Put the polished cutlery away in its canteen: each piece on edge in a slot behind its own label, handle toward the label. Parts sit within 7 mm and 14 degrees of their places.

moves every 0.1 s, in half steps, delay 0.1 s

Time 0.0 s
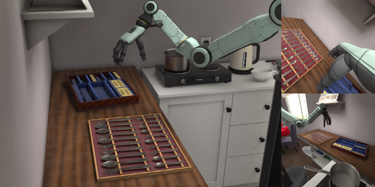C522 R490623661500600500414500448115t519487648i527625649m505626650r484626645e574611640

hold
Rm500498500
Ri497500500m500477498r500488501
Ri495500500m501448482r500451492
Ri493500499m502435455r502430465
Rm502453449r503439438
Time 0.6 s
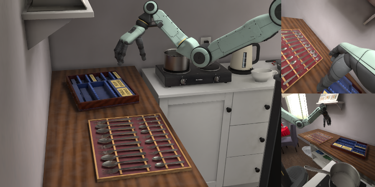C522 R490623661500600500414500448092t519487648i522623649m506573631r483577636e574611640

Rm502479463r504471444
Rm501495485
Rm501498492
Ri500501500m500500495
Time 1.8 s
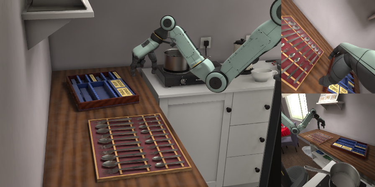C522 R507638644497598522404504471050t520506649i520599647m508552590r487548580e593638618

R556546410520496500500t501511488i502491483
R556538408520496500500t501510484i502491488
R558532408518496498500t501508484i501491494
R562528410516494499500t501508490i501490498
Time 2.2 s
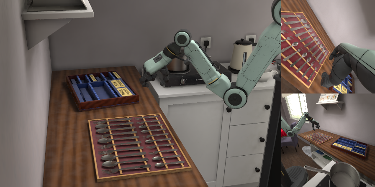C522 R520646624496593536405507470030t521520633i522587631m508552590r487548580e610648602

R564524410514494501500t501509496i501489500
R564520408512494501500t501510499i501495500
R560516410512494501500i501495500
R554514415512494501500t500505500i500496500
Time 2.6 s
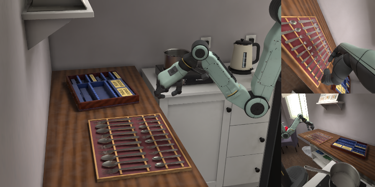C522 R534650604492588546406510466015t522531629i524578631m508552590r487548580e628653594

R551514419510494499500t500506500
R545512422510494499500t500498499i500498499r500500499
R543510424508494501500t500504497i501493497m500500498r500501497
R545510424506494501500t500500499i500499500m500501500r500500499
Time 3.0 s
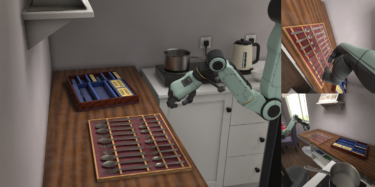C522 R545652587489584553408511463010t522534628i524573630m508552589r487548579e639654593

R549508423506490499500t500503501i500501501m500500501r500500501
R553508421504486500500t500501501m500500501
R559508420502484500500t501505499i501495498m500500498r500500499
R563506422500482498500t500501500i500501500m500500499r499500500
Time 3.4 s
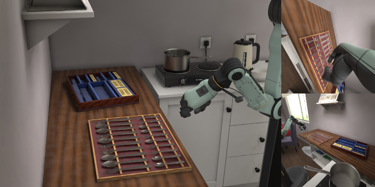C522 R556654569483581556412512455006t522537628i524573630m508553589r487548580e645654596

R565506422500482498500t500501500m500500501
R565506424500482498500r500500501
R564506428500482498500m500500501
R566506428500482498500
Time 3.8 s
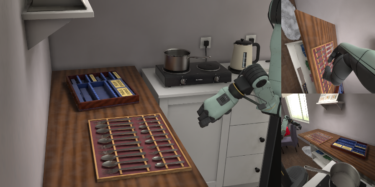C522 R571655552475581554419512443006t523538628i524574630m508553590r487548580e646654599

R568506427500482498500
R572504429500482498500
R576504431500482498500
R582504432500480498500
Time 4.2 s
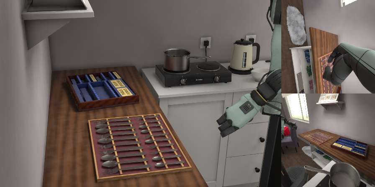C522 R587656537467580550428512432006t522538628i524574630m508553590r487548580e644654598

R588506434498476496500
R595506437497472494500
R597504445495468492500
R600504449495464492500
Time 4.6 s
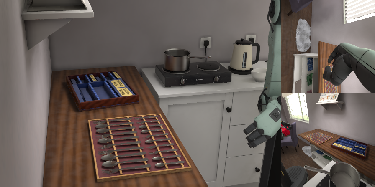C522 R607657523458581541444512418006t522538628i524574630m508553590r487548580e643654596

R602504450495462492500
R604504452495460492500
R604504454497458490500
R604504456497454490500
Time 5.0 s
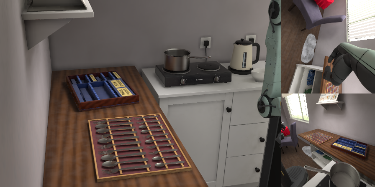C522 R630657512451584524472511405006t522538628i524574630m508553590r487548580e643654594

R602502456497452490500
R602502456497450488500
R602504456499448488500
R600502455499444488500
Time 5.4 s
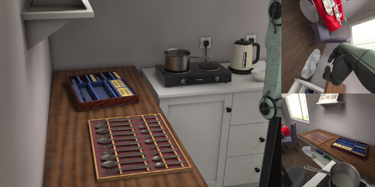C522 R653658502451587504510511401006t522538628i524574630m508553590r487548580e644654591

R596502455499442488500
R574502473501442486500
R546500494504444482500
R527498506506444479500
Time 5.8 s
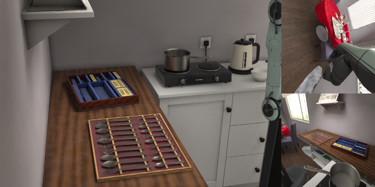C522 R670659495461591486551509415006t522538628i524574630m508553590r487548580e645654589

R521500510508444479500
R521500510510446481500
R519500508510448483500
R510498503507466487500
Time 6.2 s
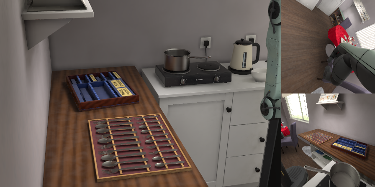C522 R676659498480596481582506443006t522538628i524574630m508553590r487548580e644654588

hold
R498498500502498498500
hold
R500500500500498500500
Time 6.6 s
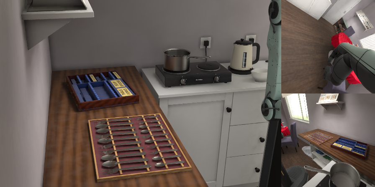C522 R676659498484597481585504448006t522538628i524574630m508553590r487548580e644654587

R506502503506478495500
R513500507511460491500
R511498505509470493500
R504500502504488498500
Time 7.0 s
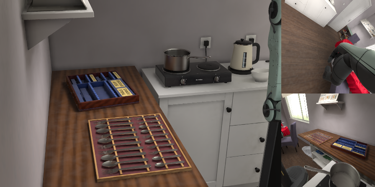C522 R678659499491598484594503466006t522538628i524574630m508553590r487548580e644653582

hold
hold
hold
B500500497
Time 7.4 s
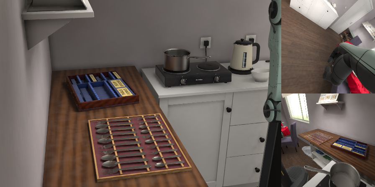C522 R679659500492598484594503467006t522538628i524574630m508553590r487548580e644653581

B500500492
B500500485
B500500479
R498498500 B500500473
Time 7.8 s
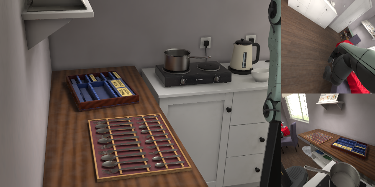C522 R675659499491598484593503464006t522538628i524574630m508553590r487548580e644653582

B500500468
B500500463
B500500458
B500500453
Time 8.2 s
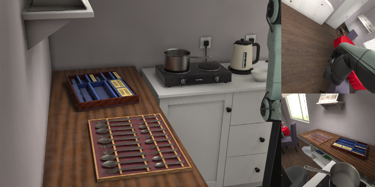C522 R662659498489598486588503453006t522538628i524574630m508553590r487548580e641653584

B500500448
R498500501 B500500445
B500500442
B500500439
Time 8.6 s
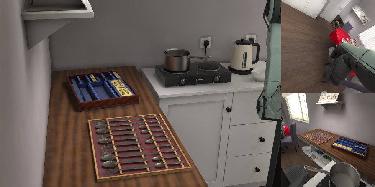C522 R644659499487598488579503439006t522538628i524574630m508553590r487548580e638653587

B500500436
B500500435
B500500433
B500500433
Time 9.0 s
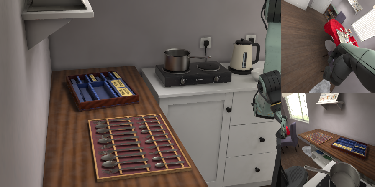C522 R623659504485598491565503424006t522538628i524574630m508553590r487548580e635653592

B500500432
B500500433
B500500434
B500500435
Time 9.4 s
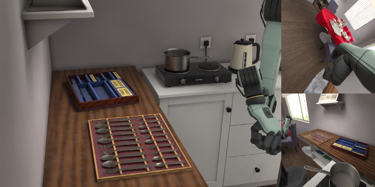C522 R603659514483598494548503412006t522538628i524574630m508553590r487548580e633653598

B500500437
B500500440
B500500444
B500500447
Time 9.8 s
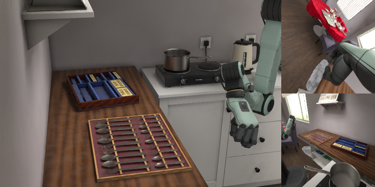C522 R587659527482598497530503405006t522538628i524574630m508553590r487548580e632653603

B500500451
B500500455
B500500460
B500500465
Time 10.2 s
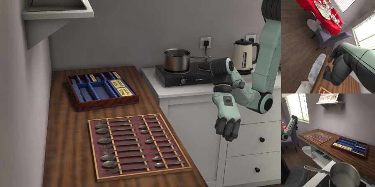C522 R576659538482598500517503401006t522538628i524574630m508553590r487548580e632653607

B500500471
B500500477
R501500498 B500500483
B500500488
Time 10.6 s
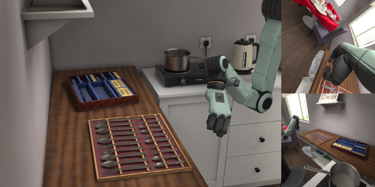C522 R572659544482598501510503401006t522538628i524574630m508553590r487548580e632653609

hold
B503500499
B509500500
R500500500 B517500500
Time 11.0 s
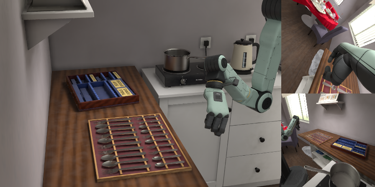C522 R570659546482598502508503400006t522538628i524574630m508553590r487548580e631653610

B525500501
B533500501
B540500500
B545500500
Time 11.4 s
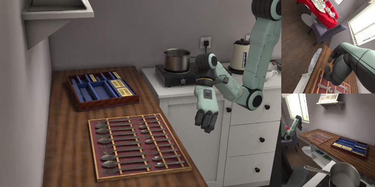C522 R559659554482598501508503400006t522538628i524574630m508553590r487548580e619653618

B550500500
B554500500
B558500500
B560500500
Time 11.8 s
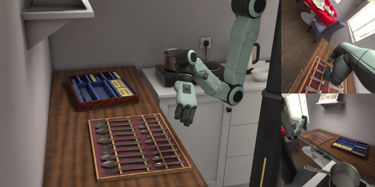C522 R539659568482598501508503400006t522538628i524574630m508553590r487548580e600653632

B561500500
B561500500
B559500500
B557500500
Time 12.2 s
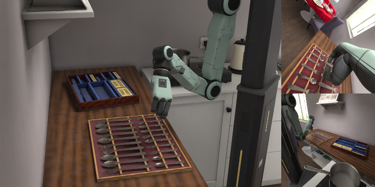C522 R516659583482598501508503400006t522538628i524574630m508553590r487548580e578653648

B553500500
B549500500
B543500500
B537500500
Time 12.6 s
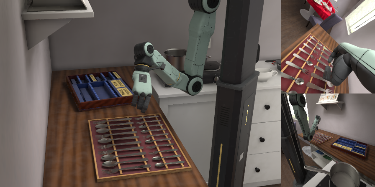C522 R498659596482598501508503400006t522538628i524574630m508553590r487548580e560653660

R503500499 B531500500
B523500500
B515500500
B507500500
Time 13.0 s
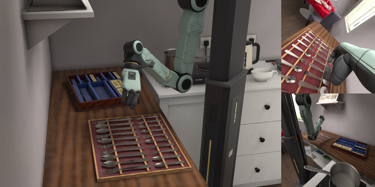C522 R489659603482598501508503400006t522538628i524574630m508553590r487548580e551653666

B502500506
B500500519
B500500533
R500500500 B500500539
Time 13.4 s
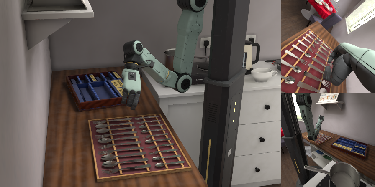C522 R493659598482598500513503401006t522538628i524574630m508553590r487548580e550653665

B500500534
B500500520
hold
hold
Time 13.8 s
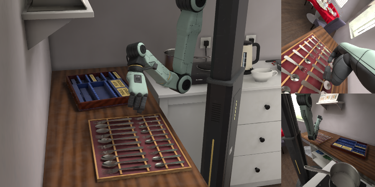C522 R497659592482598499520503402006t522538628i524574630m508553590r487548580e550653663

hold
hold
hold
R500500500
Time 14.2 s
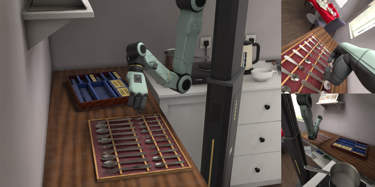C522 R497659592482598499520503402006t522538628i524574630m508553590r487548580e550653663

hold
hold
R507518490
R518540475
R530554459
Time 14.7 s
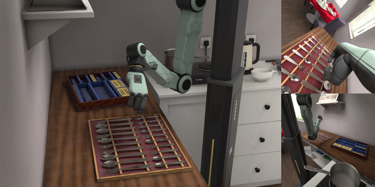C522 R498662591482598499520503402006t522538628i524574630m508553590r487548580e552653665

R541558446
R548556436
R550548431
R555538426
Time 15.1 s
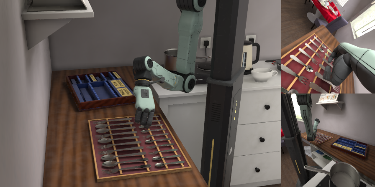C522 R507674578482598500520504402006t522538628i524574630m508553590r487548580e556654666

R557528421
R560520420
R560516420
R558514419
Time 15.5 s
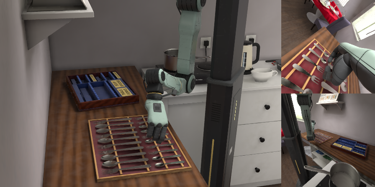C522 R520681561482598500520504402006t522538628i524574630m508553590r487548580e555653660

R555514422
R544524441
R530530461
R516528481
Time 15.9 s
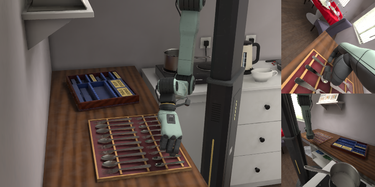C522 R531686546482598500520504402006t522538628i524574630m508553590r487548580e555652653

R505522494
R500512500
hold
hold
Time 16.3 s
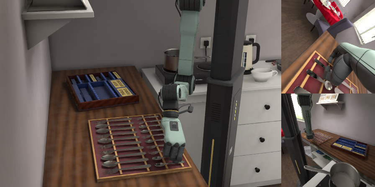C522 R532689545482598499520503402006t522538628i524574630m508553590r487548580e555652654

hold
hold
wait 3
R501516503501498498500
R500528504t500501500i500499500
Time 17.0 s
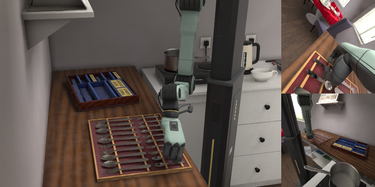C522 R532691545483598499521503402006t522538628i524574630m508553590r487548580e555652654

R500528504t500502500m500500499r500500499
R500522500t500501500m500500499r499500500
R500516500i500499500r500500499
R500510500t500502499i500497499m500500498r500500498
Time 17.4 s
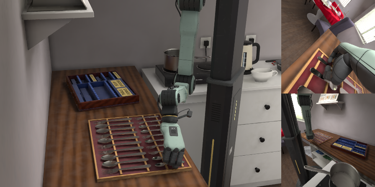C522 R532696545483599499521503402004t523540628i524573630m508553589r486548579e555652655

R499506502t500503499m500500496r500500496
Rt500499500i500501500m500500501r500500501
Rt500501500i500499500m500500501r500500501
Ri500498500m500500499r500501499
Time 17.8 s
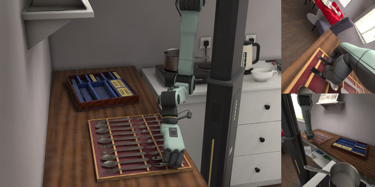C522 R532697545483599499521503402003t523541628i524572630m508552588r486548578e555653656

Rt500502499i500497499m500500496r500500496
Rt500502499
Rt500502499i500497499m500500496r500500497
Rt500501500i500499500m500500496r500500497
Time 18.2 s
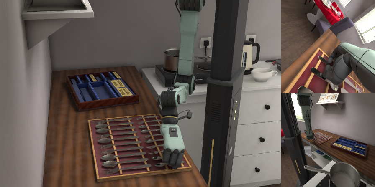C522 R532697545483599499521503402000t523543627i524570629m508552584r486548574e555653656

Rr500501497
Ri500499500m500500498r500501498
Rt500501500
Rt500502500i500498500m500501499r500501499
Rm500501498
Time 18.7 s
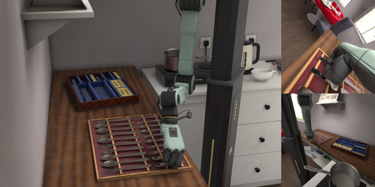C522 R532697545483599499521503402000t522543627i524569630m508553580r486550571e555653656

R500502500t500502500i500498500r500501498
Ri500497499m500500498
Rt500502499
Rt500503499
hold
R500500500
hold
R500496500
R500494500
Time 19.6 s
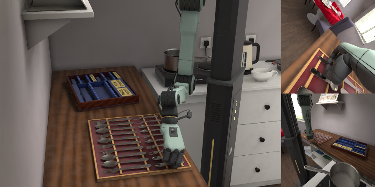C522 R532696546483599499521503402000t522544627i525569630m508553578r486551569e555653655

R500492500
R500492500
R498486490500508504500t501503499i500498500
R495476478502520510500
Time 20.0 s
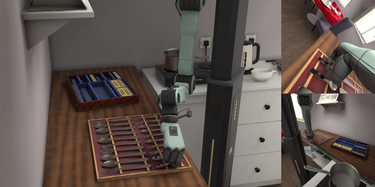C522 R532695545482598500520503402000t522544628i525568629m508553578r486551569e555652655

R489454481503526512500
R479432497504528515500
R463434527504530515500t501504499i501497499r500500499
R445456560506530516500
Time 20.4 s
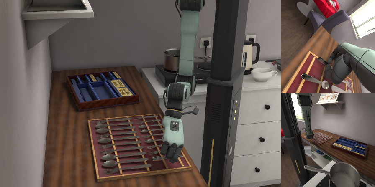C522 R528683544473596506499506400000t522544628i525567630m508553578r486551569e556652651

R437478581507532517500
R436490587509534518500
R437498590511536519500
R437500590513540519500
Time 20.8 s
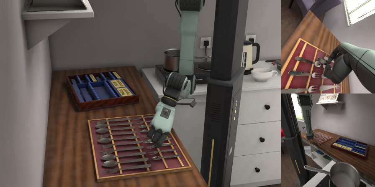C522 R514678562465592519473510404000t523545629i525567630m508553578r486551568e557653659

R437500590513538519500
R436500589513532515500
R433500590514528513500
R433498590513524510500
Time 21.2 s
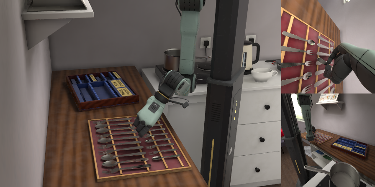C522 R499678582462585536448512416000t523545629i525567630m508553578r486551568e558654666

R433500590512522508500
R433500590512520508500
R435500591512520508500
R437500592512518508500
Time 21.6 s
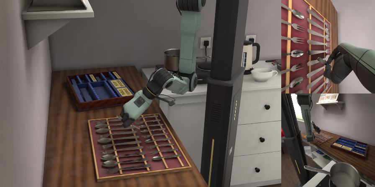C522 R485677602464580549434515427000t523545629i525567630m508553578r486551568e560654671

R437500592513516506500
R437500594513518506500
R439500595511518505500t501505497i500498500
R442502594511514505500
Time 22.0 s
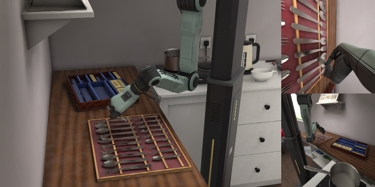C522 R471677623469574560423517438000t523545629i525567630m508553578r486551568e561654673

R447502599509512504500
R452500601507508503500
R463500602
R474500596502496501500
